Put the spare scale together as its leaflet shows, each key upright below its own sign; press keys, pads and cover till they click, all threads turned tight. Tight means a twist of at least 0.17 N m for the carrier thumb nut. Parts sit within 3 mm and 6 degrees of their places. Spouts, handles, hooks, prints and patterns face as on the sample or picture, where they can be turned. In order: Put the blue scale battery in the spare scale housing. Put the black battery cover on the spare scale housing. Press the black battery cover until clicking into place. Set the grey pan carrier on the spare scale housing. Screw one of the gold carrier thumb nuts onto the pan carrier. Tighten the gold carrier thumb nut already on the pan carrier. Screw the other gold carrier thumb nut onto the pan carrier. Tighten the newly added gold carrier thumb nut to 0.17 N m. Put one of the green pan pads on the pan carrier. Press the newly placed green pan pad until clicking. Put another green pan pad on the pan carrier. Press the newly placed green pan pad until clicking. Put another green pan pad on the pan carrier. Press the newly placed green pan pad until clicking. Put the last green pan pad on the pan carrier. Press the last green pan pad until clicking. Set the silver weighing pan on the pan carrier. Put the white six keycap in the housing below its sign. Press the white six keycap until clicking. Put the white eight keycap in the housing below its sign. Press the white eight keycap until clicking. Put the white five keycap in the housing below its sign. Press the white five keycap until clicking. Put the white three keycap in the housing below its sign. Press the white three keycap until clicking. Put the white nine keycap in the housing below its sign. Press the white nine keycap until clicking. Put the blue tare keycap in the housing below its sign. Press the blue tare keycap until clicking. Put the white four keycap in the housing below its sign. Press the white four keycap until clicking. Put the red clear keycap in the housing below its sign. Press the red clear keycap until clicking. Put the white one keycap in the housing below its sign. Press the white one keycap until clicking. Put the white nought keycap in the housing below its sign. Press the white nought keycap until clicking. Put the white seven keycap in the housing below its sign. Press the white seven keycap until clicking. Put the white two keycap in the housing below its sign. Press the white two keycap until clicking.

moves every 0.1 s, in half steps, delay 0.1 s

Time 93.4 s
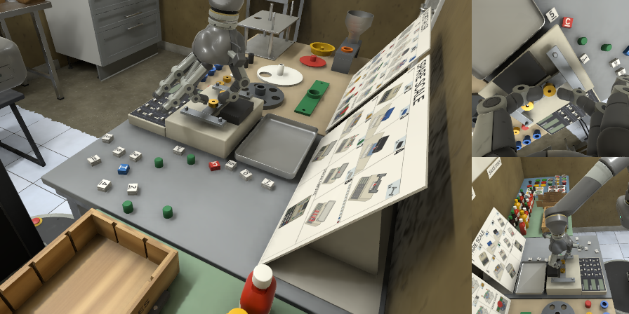C538 R495593419492600495419491443023t500476658i530621660m500522660r470624658e416471423

R500500500500388500500
R498502500500388500500i500501499
R498500500500390500500
R498500500500388500500
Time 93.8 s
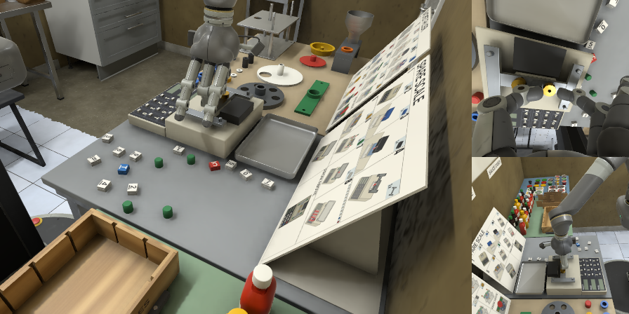C538 R495593419499600491491491401023t500476658i530625657m500522660r470624657e415467417

R500498500500388500500
R498500500500388500500
R500500500500392500500
R500500498500396500500
